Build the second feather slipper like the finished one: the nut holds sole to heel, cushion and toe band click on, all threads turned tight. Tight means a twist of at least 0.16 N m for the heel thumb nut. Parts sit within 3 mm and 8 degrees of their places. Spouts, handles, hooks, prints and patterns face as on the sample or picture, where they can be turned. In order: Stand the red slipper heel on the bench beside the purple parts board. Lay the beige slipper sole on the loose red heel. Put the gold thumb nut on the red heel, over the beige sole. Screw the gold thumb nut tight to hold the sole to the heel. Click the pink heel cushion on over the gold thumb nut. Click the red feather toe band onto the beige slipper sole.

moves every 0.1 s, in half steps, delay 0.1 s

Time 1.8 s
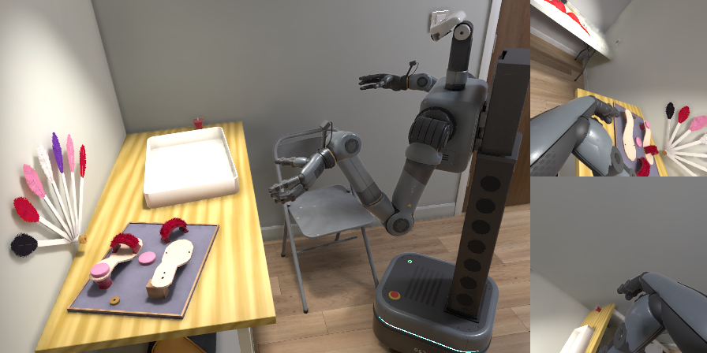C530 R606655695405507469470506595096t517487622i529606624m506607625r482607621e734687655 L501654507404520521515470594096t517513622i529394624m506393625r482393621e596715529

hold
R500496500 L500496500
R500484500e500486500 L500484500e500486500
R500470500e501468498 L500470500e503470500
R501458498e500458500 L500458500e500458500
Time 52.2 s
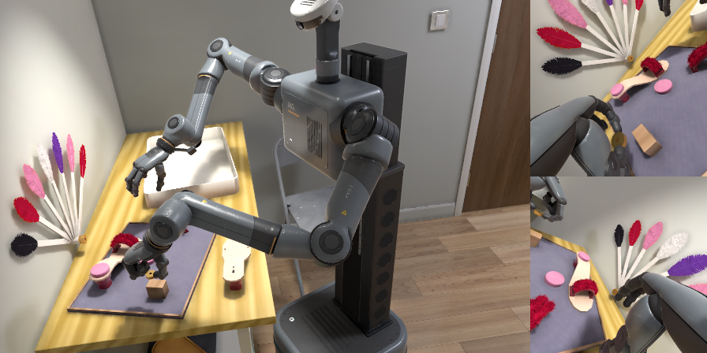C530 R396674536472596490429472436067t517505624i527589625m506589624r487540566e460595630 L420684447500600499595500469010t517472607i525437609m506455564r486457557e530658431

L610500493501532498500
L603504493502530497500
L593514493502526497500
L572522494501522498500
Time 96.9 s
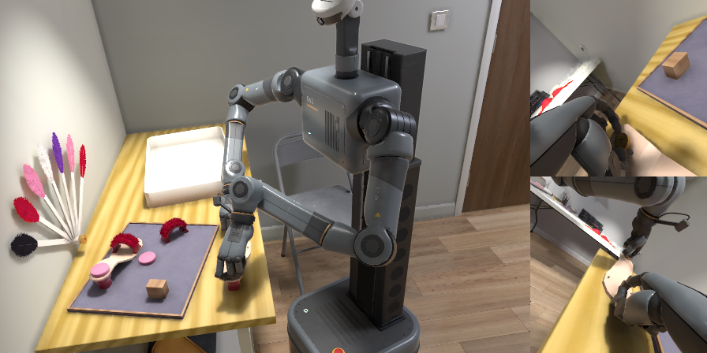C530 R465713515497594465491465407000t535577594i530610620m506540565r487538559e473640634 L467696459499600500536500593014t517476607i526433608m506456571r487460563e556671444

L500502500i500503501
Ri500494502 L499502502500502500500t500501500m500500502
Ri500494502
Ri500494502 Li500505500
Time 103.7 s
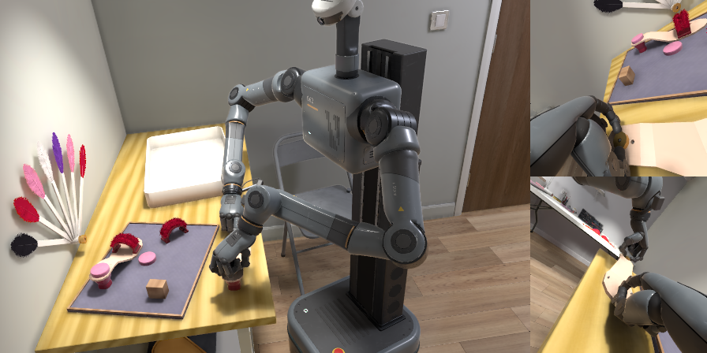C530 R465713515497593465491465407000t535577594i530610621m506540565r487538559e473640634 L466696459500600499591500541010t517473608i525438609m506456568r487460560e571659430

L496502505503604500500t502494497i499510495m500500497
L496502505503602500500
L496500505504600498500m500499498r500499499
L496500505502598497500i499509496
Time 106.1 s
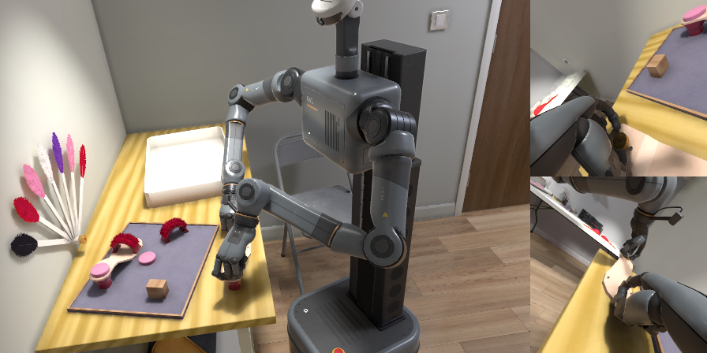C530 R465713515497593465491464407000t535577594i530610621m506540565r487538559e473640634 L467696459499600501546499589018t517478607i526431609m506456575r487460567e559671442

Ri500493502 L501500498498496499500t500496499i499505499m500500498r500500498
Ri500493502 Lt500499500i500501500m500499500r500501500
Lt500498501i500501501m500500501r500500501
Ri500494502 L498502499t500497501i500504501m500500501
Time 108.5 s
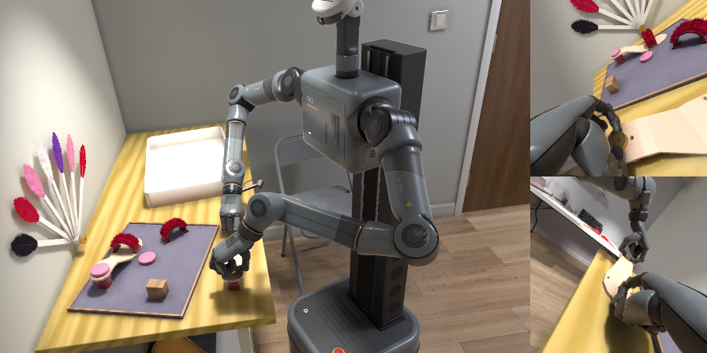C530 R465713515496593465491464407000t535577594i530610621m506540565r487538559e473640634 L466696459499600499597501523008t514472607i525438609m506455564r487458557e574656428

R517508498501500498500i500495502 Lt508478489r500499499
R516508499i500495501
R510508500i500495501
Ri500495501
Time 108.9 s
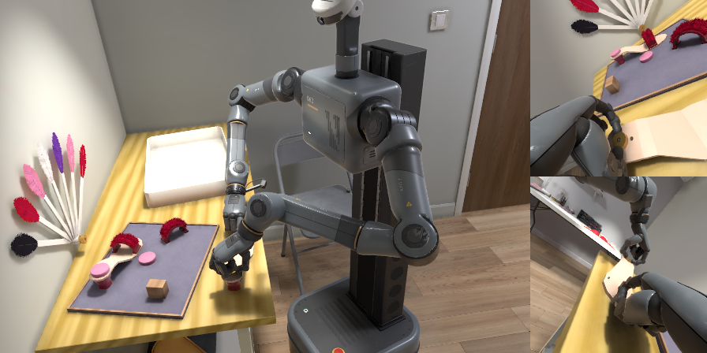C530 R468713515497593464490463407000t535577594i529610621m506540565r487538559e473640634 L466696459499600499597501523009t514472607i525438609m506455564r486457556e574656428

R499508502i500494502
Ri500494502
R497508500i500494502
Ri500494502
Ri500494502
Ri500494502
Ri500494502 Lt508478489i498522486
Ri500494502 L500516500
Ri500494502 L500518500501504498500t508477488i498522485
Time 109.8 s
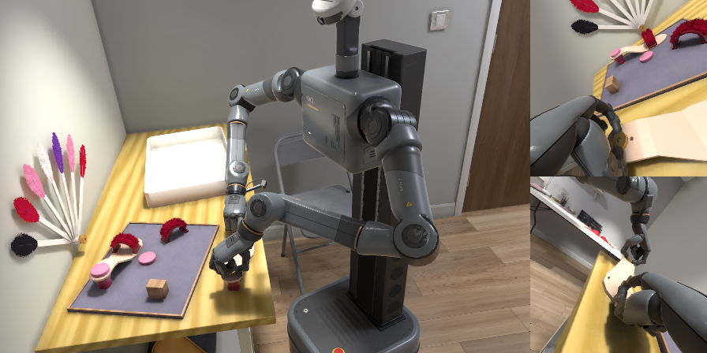C530 R468713515497593464490464407000t535577594i529610621m506540565r487538559e473640634 L466696459499600499597501523008t515472607i525438609m506455564r486457556e574656428

Ri500495502 L499518502502528497500
L497518500502554497500
L496518502502566497500
R499510502 L496518502502568497500
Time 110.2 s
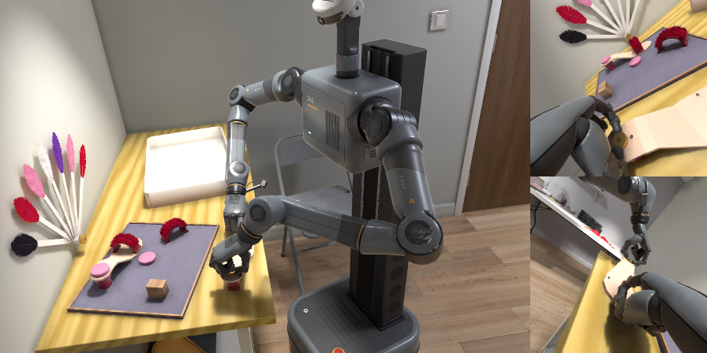C530 R468713515497593464490464407000t535577594i530610621m506540565r487538559e473640634 L466696459499600499600501501009t515472607i525438609m506455564r486457556e575651425

L498516503502570497500
L498514503501570498500
L498510503502568497500
Ri500495501 L499506504502568497500
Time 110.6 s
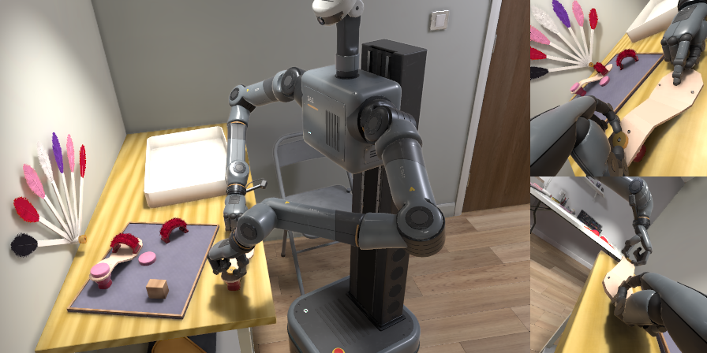C530 R468713515497593464490463407000t535577594i530610621m506540565r487538559e473640634 L465697460499600499587500451009t515472607i525438609m506455564r486457556e571641420

Ri500495501 L499502504501570498500
R498508503 L501500506501572498500
Ri500494502 L501500508502572497500
R499508502i500493502 L502500507501570498500
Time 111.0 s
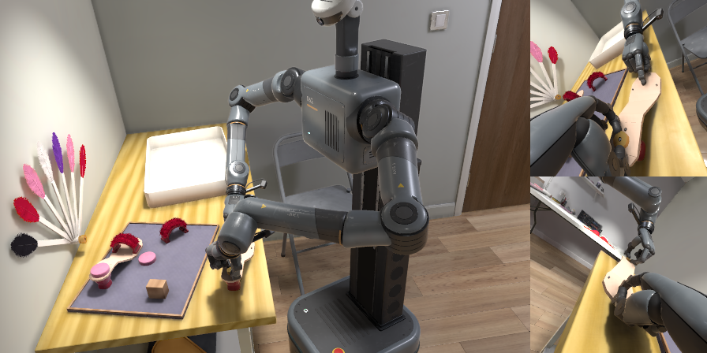C530 R468713514497593464490463407000t535577594i530610620m506540565r487538559e473641634 L465697460499600499551500414009t518472608i525438609m506455564r486457556e562638420

Ri500495502 L502500507501570498500
Ri500495502 L502500507501566498500
R498510503 L498500499500474500500
Ri500495502
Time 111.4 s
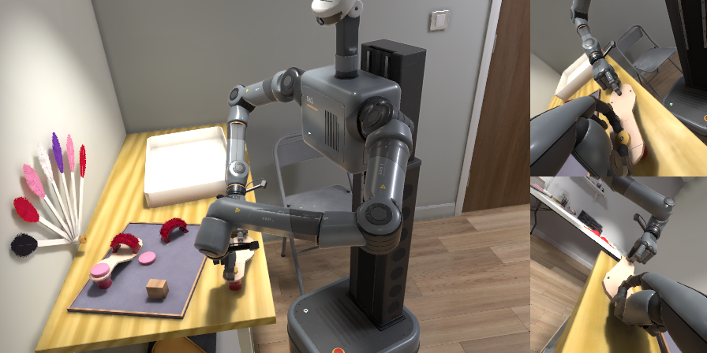C530 R468713514497593464491463407000t535577594i529609620m506540565r487538559e473640634 L465697461499600500503500400010t522473609i525438610m506455564r486457556e550640423

R500510503504500501500i500494502
Ri500495502
Ri500495502
Ri500495502
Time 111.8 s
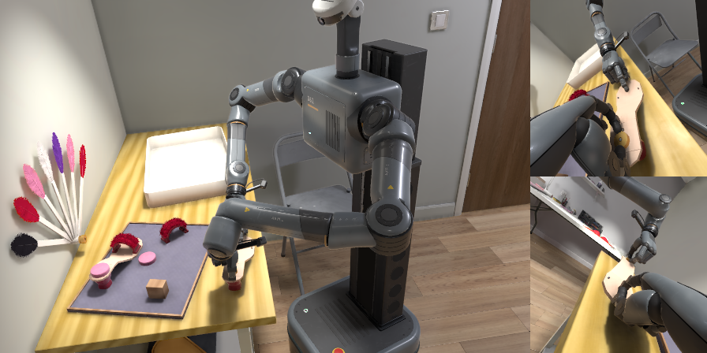C530 R468713514497593464491463407000t535577594i529609621m506540565r487538559e473640634 L465696461499600500526500403009t517472608i525438610m506455564r486457556e556640422

Ri500495502
Ri500495502 Lt503487495i499513493
Ri500495502 Lt499500500i500501500
Ri500495502 Lt500501500i500499500
Ri500495502 L500502500500502500500t500502500i500498500
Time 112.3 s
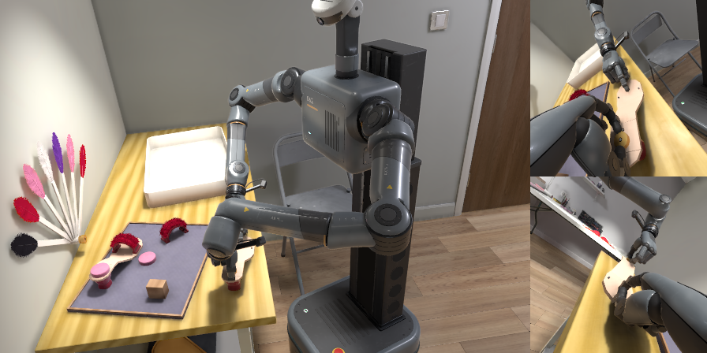C530 R468713514497593464491463407000t535577594i529610621m506540565r487538559e473641634 L465696461499600500526500403010t517472608i525438610m506455564r486457556e556640422

R499502502i500495502 Lt500502500i500497500
R499490502i500495502 Lt500503500i500497500
R499470502i500496502 L500500500500502500500t500509499i501491499m500501504r500502504
R500448500i500498501 Lt500509500m500500506r500503506
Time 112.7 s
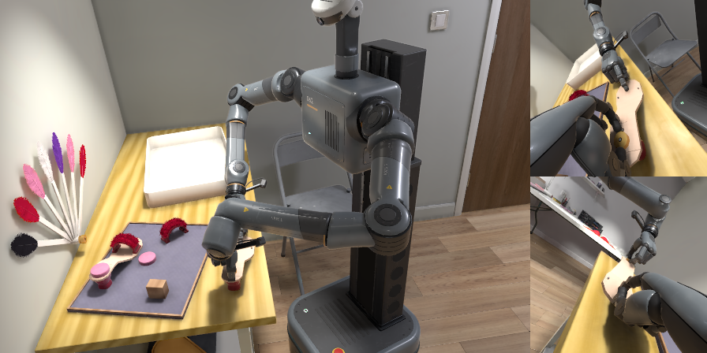C530 R468712515497593464491464407000t535577594i529607622m506540565r487538559e472638634 L465697461499600500525500403014t517475609i526435610m506455564r486457556e555640422

R503430500i501503499 L500492500t500504499m500500506r500502507
R503418500502498501500i501504498 L498480499t500499500m500500506r500501506
R503420500 L488470499m500501505r500500505
R504428498i500502499 L470468500m500501504
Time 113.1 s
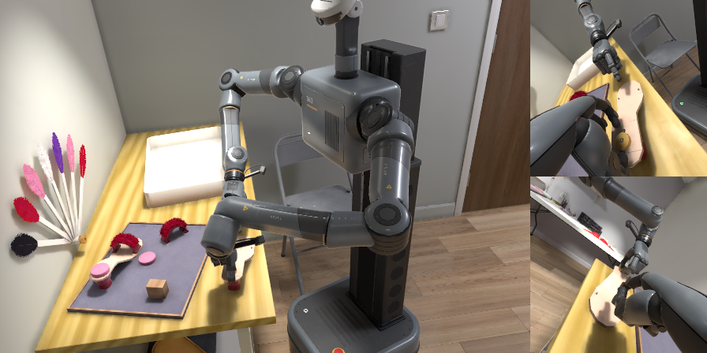C530 R468697515496594465491465407000t535577594i529608622m506540565r487538559e466621633 L465695461499600500524500403024t517482608i526427609m506455570r487460563e555639421

R501444498 L462472501
R498462499 L466480499m500500501
R500478500 L478488499
R503490500 L491496498
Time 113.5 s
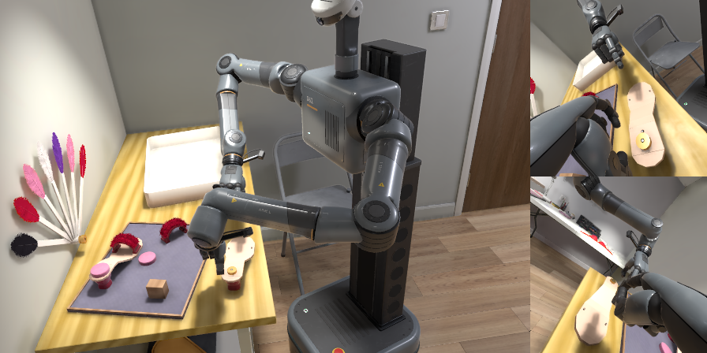C530 R468685514496594465491465407000t535577594i529610621m506540565r487538559e466609633 L458689461500600500524500403022t517481608i526427609m506456574r487460566e549638423

hold
hold
hold
hold
hold
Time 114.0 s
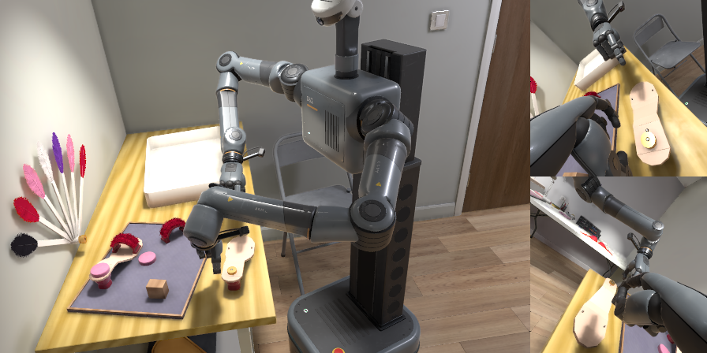C530 R468683514496594465491465407000t535577594i529610621m506540565r487538559e466608633 L456688461500600500524500403022t517480608i526427609m506456574r487460566e547638423

L502498501
hold
L502500501
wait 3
Rt500494508m500499504
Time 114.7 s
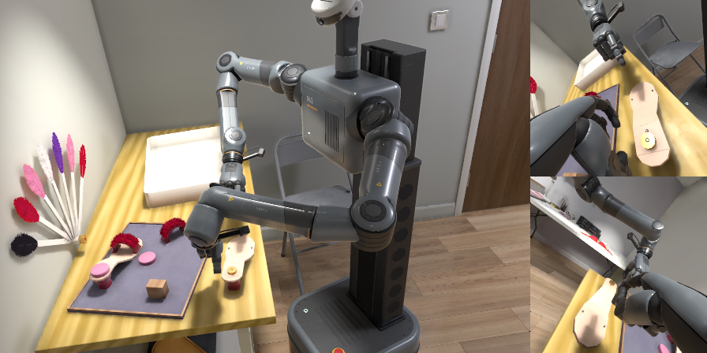C530 R468683514496594465491465407000t535577594i529610621m506540565r487538559e466608633 L457688461500600500524500403022t517480608i526427609m506456574r487460566e548638423

Rt497472524i500499501m500500522r500500501
Rt491443531i500497502m500527552r500501504
Rt486421521i500496503m500560555r500502506
Rt485438507i500497502m500559537r500502506
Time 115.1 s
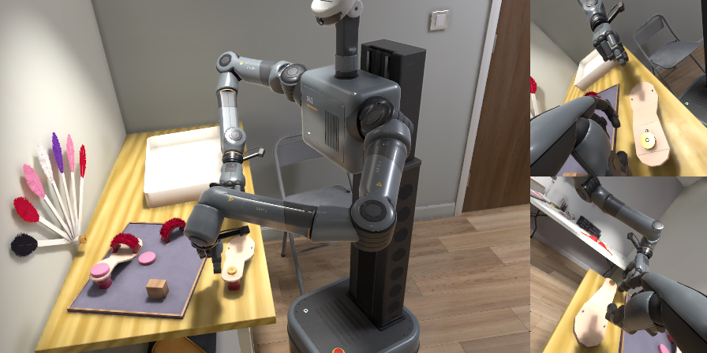C530 R468683514496594465491465407020t531541622i529608622m506547602r487538562e466608633 L457688461500600500524500403022t517480608i526427609m506456574r487460566e548638423

Rt489459496m500541510r500502504
Rm500520499
Rt497492498
hold
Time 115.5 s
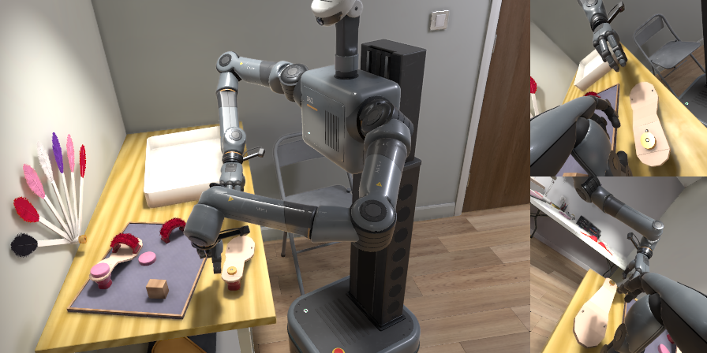C530 R468683514496594465491465407096t518489622i529606623m506603625r487540567e466608633 L457688461500600500524500403022t517480608i526427609m506456574r487460566e548638423

hold
R485500494t500503501i500498501m500497500 L507496488500490503500
R467500487503502500500t500508502i499492501m500491500 L515492474498480506500
R447500480508504499500t500513502i499489501m500487500 L519490462500472507500e556482479
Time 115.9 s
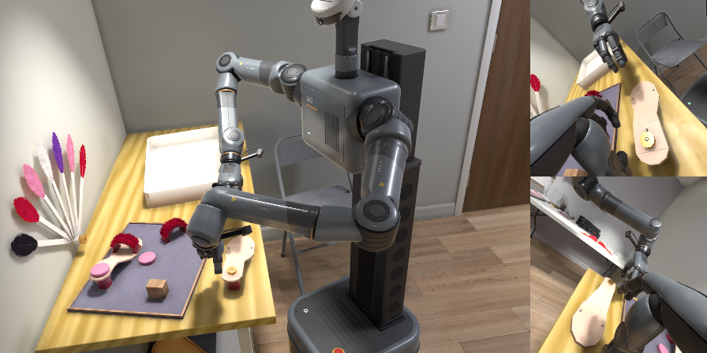C530 R466684514496594466491465407096t517488622i529605624m506605624r487540567e466609632 L458687459498600499529500404022t517480608i526427609m506456574r487460566e549637423

R431498472511506498500t500511501i499489500m500488500 L523488457501468508500
R416498469512506497500t500512500i499490500m500489500 L525488454500466510500
R407500467512508497500t500505500i500498500m500497500r500500499 L525488454498464509500
R405500466512508497500t500500499i500498500m500498500r500499500 L522486454498464509500
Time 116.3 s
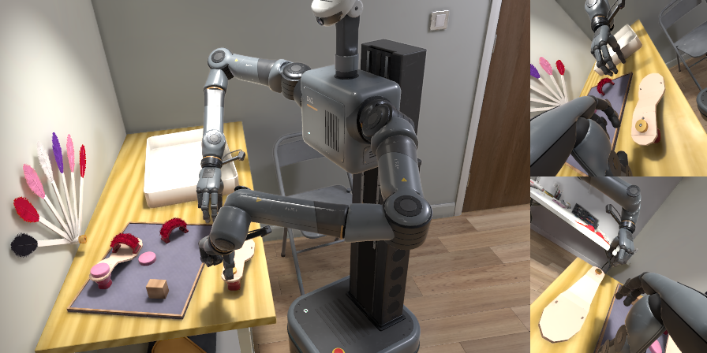C530 R449683508497596474487474404071t517503624i528591625m506590624r487540567e460602623 L462685449492600498552503415022t517480608i526427609m506456574r487460566e563633418

R405500466514508498500t499500500r500499500 L521486456498466509500
R405500466514508498500t500510500i500494500m500494500r500500499 L523486457500466510500
R405500466513508500500t500503500i500498500m500498500r500501500e482486428 L524486455500466510500
R405500466513508500500t500507500i500496500m500497500r500501500 L524488455498466509500
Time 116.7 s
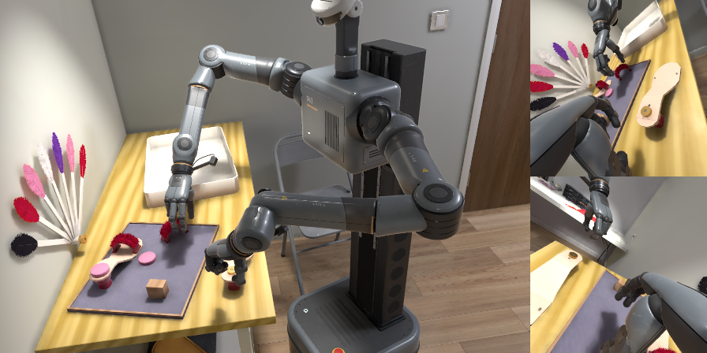C530 R428683501498599484480484403064t517507624i527588625m506587624r487540566e454596607 L467681439485599495573507432022t517480608i526427609m506456574r487460566e577627417

R405502466514508498500t500497500i500501500m500501500r500500501 L523488457500466507500
R405504466514508498500 L523486457498464509500
R409510468512508497500i500501500 L522486454498464509500
R427526474511508498500m500501500 L522486454500466510500
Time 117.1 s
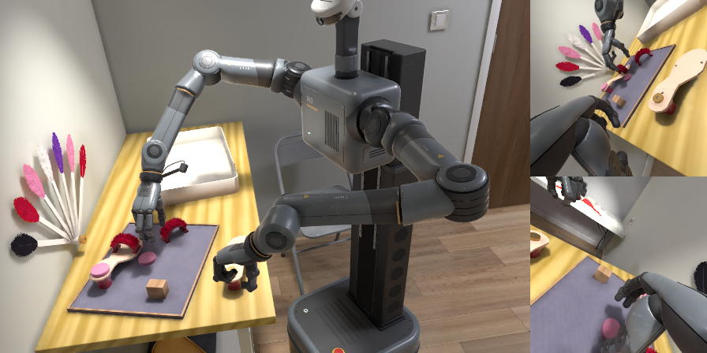C530 R407684493499600494475494403064t517507624i527588625m506587624r487540567e451596589 L472679429481598490588512454022t517480608i526427609m506456574r487460566e588618418

R448542483508506499500 L521488456500466510500
R470542493504504501500 L523486457498466509500
R488534499 L522486461498466509500
R497518500 L517488468500472507500
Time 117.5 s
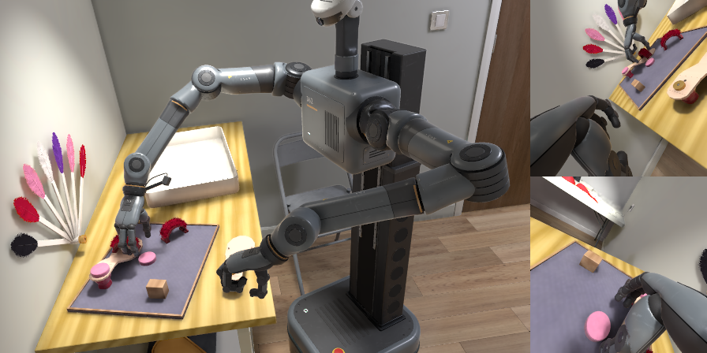C530 R397692490500600500471500404065t517506624i527588625m506588624r487540567e450604577 L477676418478596484596518478022t517480608i526427609m506456574r487460566e596609420

L513492477501480506500
L506496485499488504500
hold
hold
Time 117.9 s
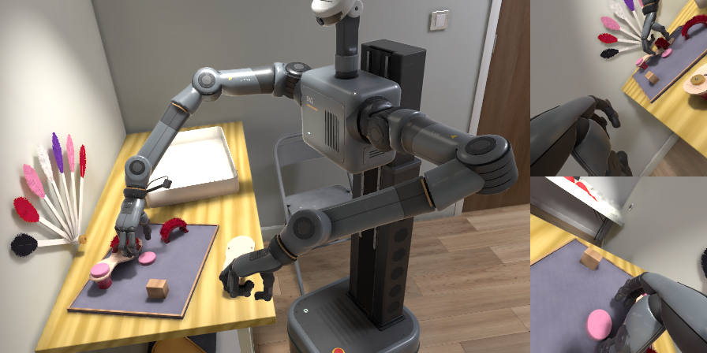C530 R397693490500600500471500404065t517506624i527588625m506588624r487540567e450606576 L479674414477595481597522491022t517480608i526427609m506456574r487460566e600607422

hold
R506514499
R511528496
R511536496501500498500
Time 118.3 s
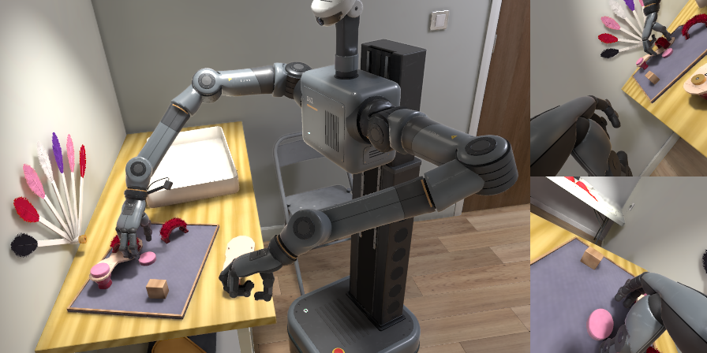C530 R398695490500600500471500404065t517506624i527588625m506588624r487540567e450607576 L479674414477595481597522491022t517480608i526427609m506456574r487460566e600607422

R508534496
R506532499
R502524501
hold
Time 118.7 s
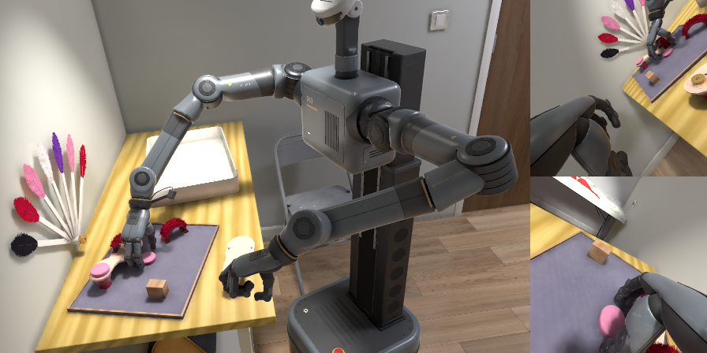C530 R399702489500600500471500404065t517506624i527588625m506588624r487540567e450612575 L479674414477595481597522491022t517480608i526427609m506456574r487460566e600607422

R501502498
hold
hold
hold
R500502500
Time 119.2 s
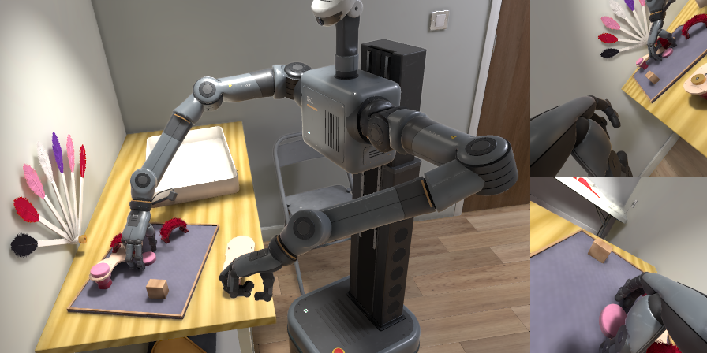C530 R399703489500600500471500404065t517506624i527588625m506588624r487540567e450613575 L479674414477595481597522491022t517480608i526427609m506456574r487460566e600607422

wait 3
Rm500501501
hold
hold
R500504500t500504500i500495500m500495500
hold
Ri500495500m500495500
Rt500504500i500495500m500495500
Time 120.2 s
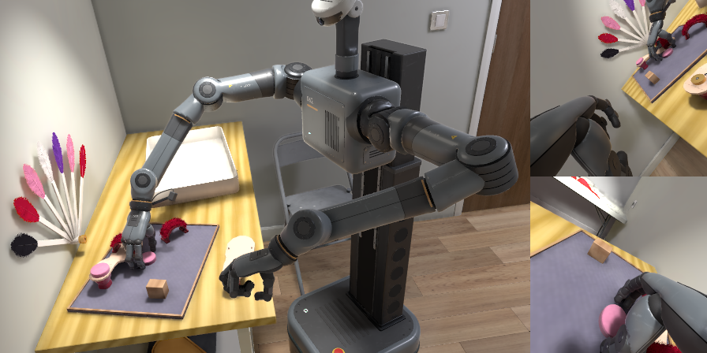C530 R399703489500600500471500404059t517509624i527584625m506585625r487540567e450613575 L479674414477595481597522491022t517480608i526427609m506456574r487460566e600607422

Ri500495500m500495500
Rt500504500i500495500m500495500
Rt500504500i500495500m500495500
Ri500495500m500495500
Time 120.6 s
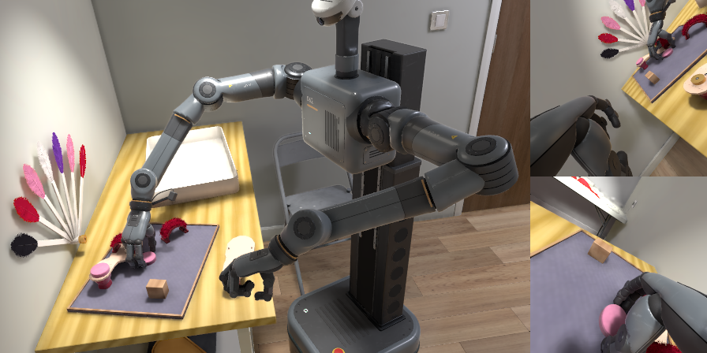C530 R399703489500600500471500404052t517511624i526578625m506580624r487540567e450613574 L479674414477595481597522491022t517480608i526427609m506456574r487460566e600607422

Rt500504500i500495500m500495500
Rt500499500i500501500m500495500
Ri500501500m500495500
Rm500495500
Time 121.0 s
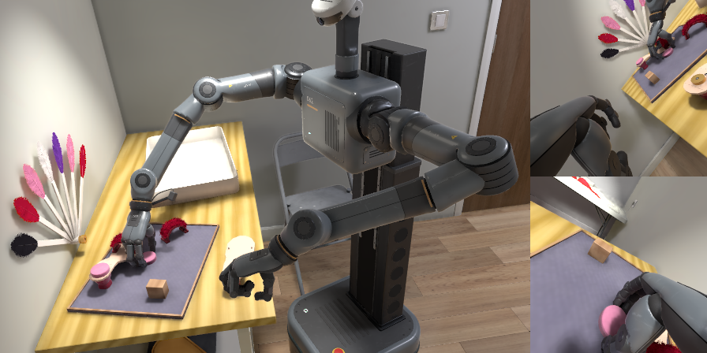C530 R399703489500600500471500404048t517512624i526576625m506575624r487540567e450613574 L479674414477595481597522491022t517480608i526427609m506456574r487460566e600607422

Rt500503500i500498500m500499500
Rt500510499i500496499m500498499r500500498
Rt501516498i499493499m500496499r500500497
Rt501516498i499493499m500494498
Rt501516498i499492499m500493498r500500497
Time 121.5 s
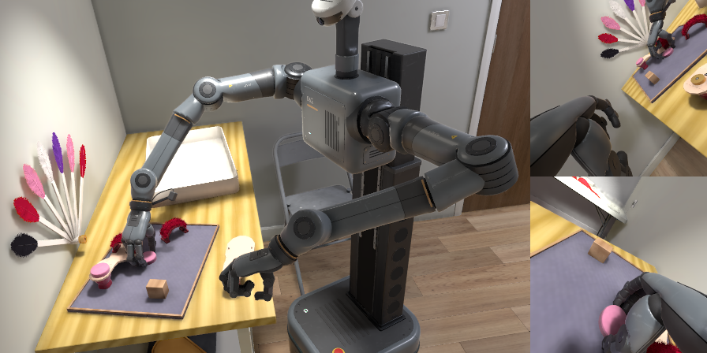C530 R399703489500600500471500404045t517513623i526575624m506574624r487540565e450613574 L479674414477595481597522491022t517480608i526427609m506456574r487460566e600607422

Ri499491499m500492498r500500497
hold
Rr500500497
hold
R502494501
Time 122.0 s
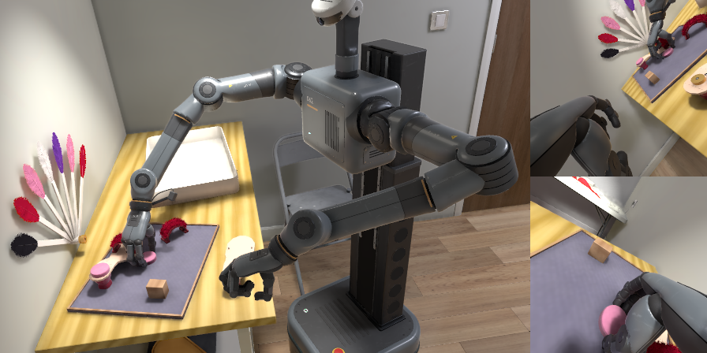C530 R399703489500600500471500404044t517513624i526574625m506573624r487540561e450613574 L479674414477595481597522491022t517480608i526427609m506456574r487460566e600607422

R502480501t501516498m500493499r500501497
R505460496500498500500
R514446491500494500500 L502500501
R532438484500490500500
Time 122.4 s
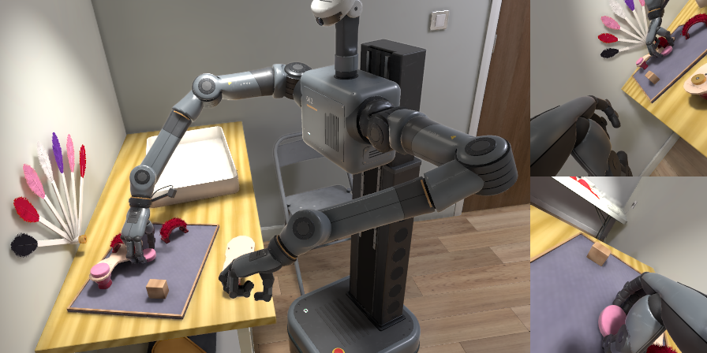C530 R400699489500600500472500404044t516514624i526574625m506573625r487541558e450609575 L479674414477595481597522491022t517480608i526427609m506456574r487460566e600607422

R549434475500486500500r500501499
R567444465500484500500
R580468458500482500500
R588490454500482500500
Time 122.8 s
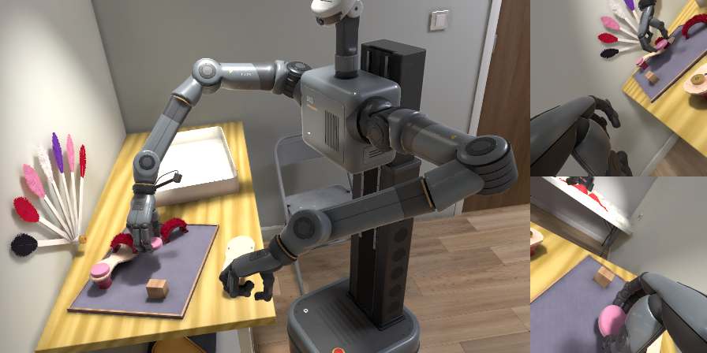C530 R410686484500600500481500402044t516514624i526574625m506573625r487542557e452598575 L479674414477595481597522491022t517480608i526427609m506456574r487460566e600607422

R591498453501482498500
R591502453501482498500
R591502453500482500500
R591502453498484499500
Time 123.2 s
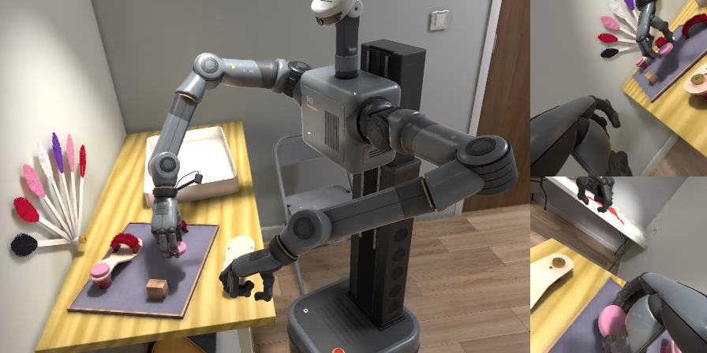C530 R430685473500600501495501400044t516514624i526574625m506573625r487542556e454593569 L479674414477595481597522491022t517480608i526427609m506456574r487460566e600607422

R591502453498484499500
R585504457500484500500
R577502461500486500500
R564500468500488500500
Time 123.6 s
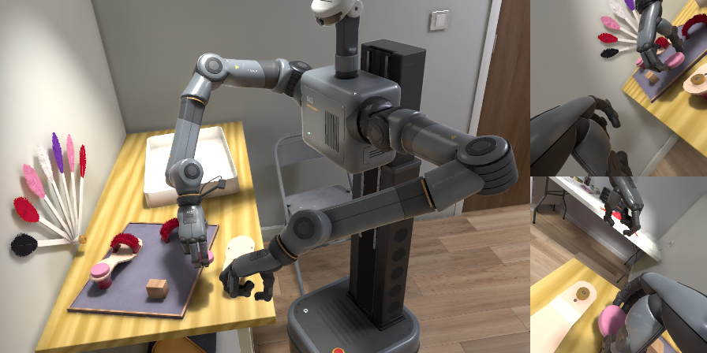C530 R449686463500600500507500400044t516514624i526574625m506573625r487542556e457592561 L479674414477595481597522491022t517480608i526427609m506456574r487460566e600607422

R544500478500492500500
R524500488498496499500
R508500496498498499500
hold
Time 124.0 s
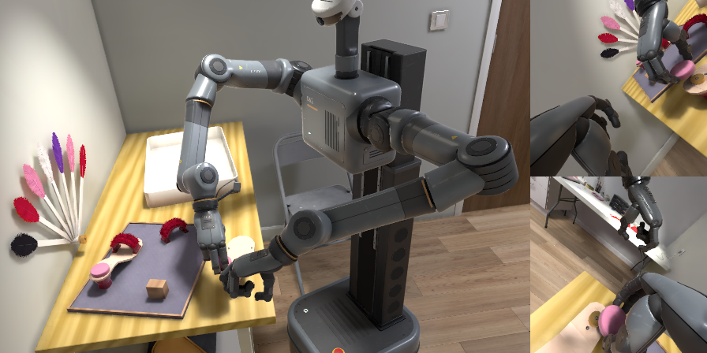C530 R460686457500600500514500401044t516514624i526574625m506573625r487542556e459591555 L479674414477595481597522491022t517480608i526427609m506456574r487460566e600607422

hold
R500500500
R507504500
R520512503501500498500
